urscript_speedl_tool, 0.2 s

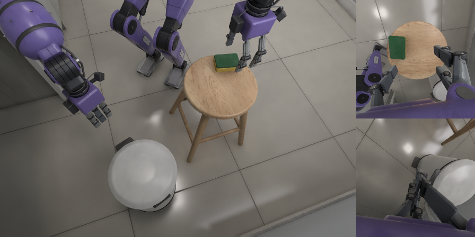R -254 705 327, 14 98 -12, 74 -18 -65, 0. L 211 544 494, -2 100 -1, 40 0 -92, 98. Camera 1146, 2 91 42, 100 -3 0

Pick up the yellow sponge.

speedl(in_tool([0.032, -0.001, 0.234, -0.31, -0.12, 0.27]), a=5) # right
rq_move(255) # right
speedl(in_tool([0.053, -0.083, 0.095, 0.01, 0.00, 0.36]), a=5) # left
rq_move(60) # left
